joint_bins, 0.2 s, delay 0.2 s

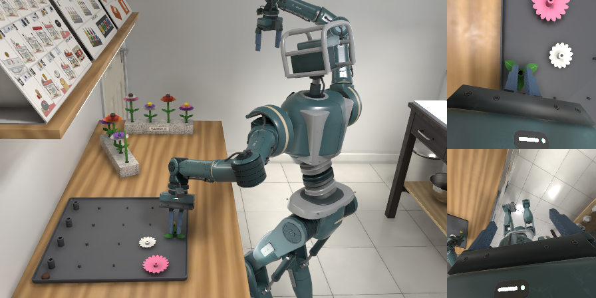R joints 160 15 -131 67 -26 108 -143, 395 -132 485, 0 0 -100, 0 -100 0, 110. L joints 82 129 -104 126 -118 88 135, 89 582 31, -30 32 -90, 73 69 0, 15. Torso joints 386. Base. Camera -841 1236 899, 66 -61 -45, -66 -75 4

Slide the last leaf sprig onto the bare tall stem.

128 128 128 128 128 128 128 255 127 131 140 130 135 136 124 0 128 128 128 128
